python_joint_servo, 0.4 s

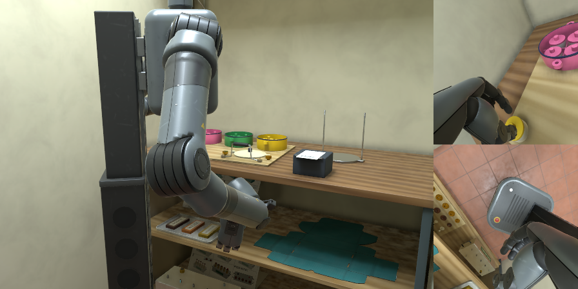R joints -14 45 -51 106 -128 43 -45, 190 -6 751, 14 92 -36, -29 -31 -91, 35, tips 17 21 124, 26 72 125, 6 73 124, -15 73 121. L joints -50 16 44 121 11 -80 73, 44 666 937, 1 -1 -100, 34 -94 1, 9, tips 17 -28 123, 25 -64 125, 6 -44 75, -13 -40 66. Torso joints 746. Base. Camera -8 -1023 1244, 14 97 -21, 99 -15 -1
right.servo_j([-0.253, 0.789, -0.892, 1.859, -2.228, 0.745, -0.779])
right.gripper.move(0.035)
right.move_thumb(0.017, 0.021, 0.124)
right.move_index(0.026, 0.072, 0.125)
right.move_middle(0.006, 0.073, 0.124)
right.move_ring(-0.015, 0.073, 0.121)
left.servo_j([-0.876, 0.271, 0.775, 2.109, 0.193, -1.399, 1.277])
left.gripper.move(0.009)
left.move_thumb(0.017, -0.028, 0.123)
left.move_index(0.025, -0.064, 0.125)
left.move_middle(0.006, -0.044, 0.075)
left.move_ring(-0.013, -0.040, 0.066)
torso.move(0.746)
base.move(0.000, 0.000, 0.000)

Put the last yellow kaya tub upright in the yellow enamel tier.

right.servo_j([-0.254, 0.790, -0.891, 1.860, -2.226, 0.744, -0.781])
left.servo_j([-0.864, 0.226, 0.766, 2.053, 0.151, -1.343, 1.270])
left.move_middle(0.006, -0.044, 0.074)
left.move_ring(-0.013, -0.040, 0.067)
